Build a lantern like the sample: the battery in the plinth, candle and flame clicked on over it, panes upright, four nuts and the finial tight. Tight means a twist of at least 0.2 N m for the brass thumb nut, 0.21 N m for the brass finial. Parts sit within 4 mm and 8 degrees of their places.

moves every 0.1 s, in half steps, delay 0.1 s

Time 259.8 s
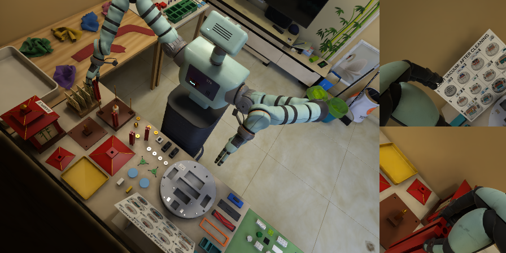C558 R428751445500600498446499416019t513524605i518555606m504555606e468657510 L577692335499600499560501580080t513510603i518411604m503410605e664654373

R503536501e479542518
R504556500e468598558
R499566503e473658595
R496572505e488682589
R499576503
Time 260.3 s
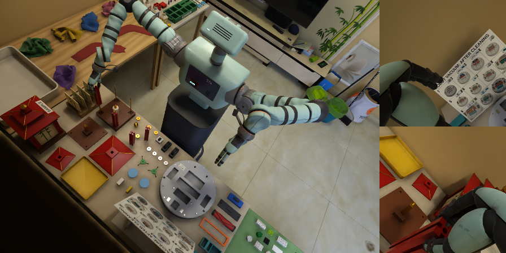C558 R427767445500600499446499416019t513524605i518555606m504555606e462689526 L577692335499600499560501580080t513510603i518411604m503410605e664654373

R504574500
R505566497
R503554498
R502542499t499503499
R503532501500500500500t499504498
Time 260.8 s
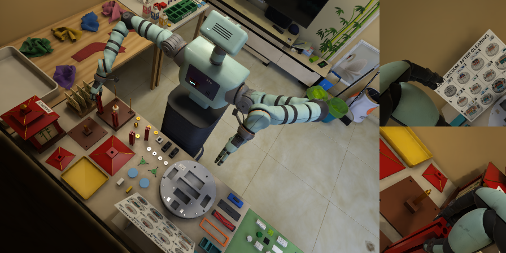C558 R428785445500600499446499416019t513523605i518555606m504554606e463711528 L577692335499600499560501580080t513510603i518411604m503410605e664654373

R503524501
R501518502t499507497
R501514502t500511497
R503508501t500513496
R503500501
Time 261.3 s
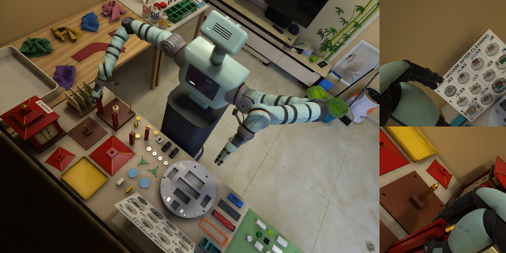C558 R428791445500600498446499416019t512523604i518554606m504554606e463717528 L577692335500600499560501580080t513510603i518411604m503410605e664654373

hold
Rt499504501
Ri500496499m500496499
Rt500502500i500499500m500499500
Rt500501499i500501500m500501500
Rt500500498i500502500m500502500
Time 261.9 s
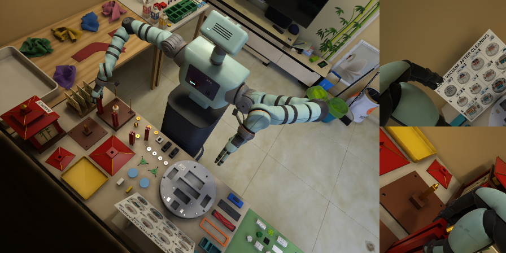C558 R428791445500600499446499416020t512522605i518555606m504554606e463716528 L577692335500600499560501580080t513510603i518411604m503410605e664654373

Rt500499499i500502500m500502500
Rt500498500i500503500m500502500
Rt500496500i499505500m500505500
Rt500490500i500510499m500510499
Rt501489500i501511499m501512499
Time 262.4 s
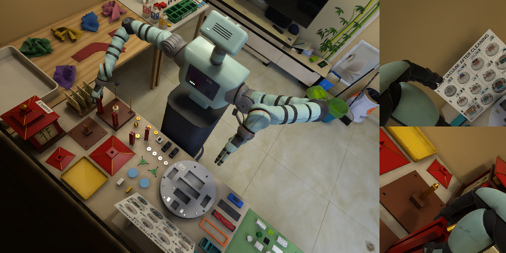C558 R428791445501600499446499416028t512519604i517560606m504559606e463717528 L577692335500600499560501580080t513510603i518411604m503410605e664654373

Rt501492500i502508499
Ri502504500m501504500
Rm501501500
hold
R501474502
